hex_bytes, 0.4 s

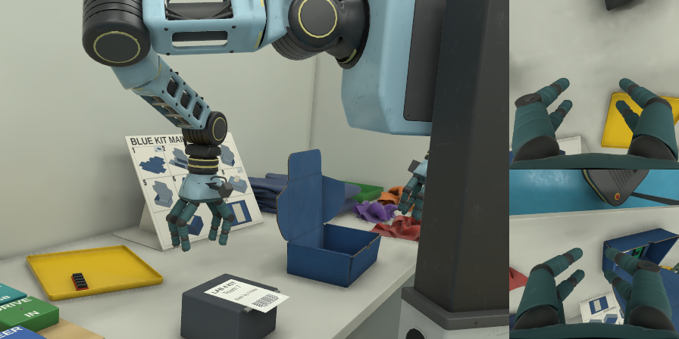R 412 269 1266, -41 90 -15, -46 -35 -82, 30, tips 19 -23 131, 19 23 131, -19 23 131, -19 -23 131. L -90 292 981, 1 100 -1, -78 0 -62, 68, tips 19 42 131, 19 -42 131, -19 -42 131, -19 42 131. Base. Camera 392, 1 15 99, 100 -6 0

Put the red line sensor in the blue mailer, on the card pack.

800800800800800800BA9800800800800800800800800800800800800597C2083A7FA7E88FF647800800800800800800800800800800800800800800800
